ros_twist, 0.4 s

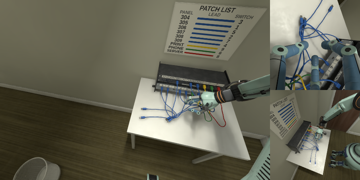R 462 -11 166, 9 59 -80, 89 31 33, 33, tips 0 -25 147, 21 12 146, -21 12 147. Base. Camera 47 226 758, 61 13 -78, 21 -98 0

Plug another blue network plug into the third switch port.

twist: {linear: {x: -0.064, y: 0.107, z: -0.100}, angular: {x: -0.20, y: 0.02, z: 1.10}}
gripper: {position: 0.033}
thumb: {thumb_x: 0.000, thumb_y: 0.000, thumb_z: 0.000}
index: {index_x: 0.000, index_y: 0.000, index_z: 0.000}
middle: {middle_x: 0.000, middle_y: 0.000, middle_z: 0.000}
cmd_vel: {linear: {x: 0.000, y: 0.000}, angular: {z: 0.000}}
